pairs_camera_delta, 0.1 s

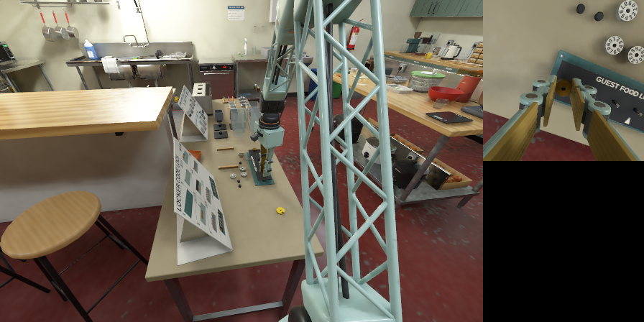R 115 43 963, -1 81 59, -37 -55 75, 24. Base. Head -31 36. Camera 680, 0 -81 -59

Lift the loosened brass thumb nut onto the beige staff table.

position x=+2 y=+3 z=-13 rotation rx=+0.0 ry=+15.0 rz=+10.9 grip=-24 | base forward=+0 left=+0 turn_left=+0.0
